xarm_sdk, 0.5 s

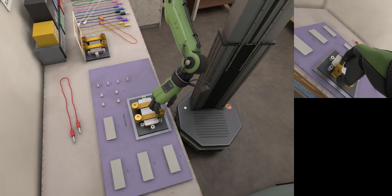R 274 -456 96, 0 0 -100, 38 -92 1, 36, tips 14 21 125, 23 72 126, 6 73 125, -10 40 66. Base. Camera 602 -534 728, -51 2 -86, 3 100 1
arm.set_servo_cartesian([274.2, -456.2, 96.3, 179.7, 0.0, 22.5])
arm.set_gripper_position(320)
arm.move_thumb(14.4, 21.3, 124.7)
arm.move_index(23.5, 72.4, 125.5)
arm.move_middle(6.2, 72.5, 125.2)
arm.move_ring(-10.2, 40.2, 65.6)
base.move(0.0, 0.0, 0.0)

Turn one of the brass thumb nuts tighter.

arm.set_servo_cartesian([277.0, -457.0, 93.7, 179.7, 0.2, 43.3])
arm.set_gripper_position(322)
arm.move_thumb(14.6, 21.4, 124.8)
arm.move_index(23.5, 72.4, 125.6)
arm.move_middle(5.6, 72.3, 125.1)
arm.move_ring(-10.2, 40.3, 64.9)
base.move(0.1, 0.0, 0.0)
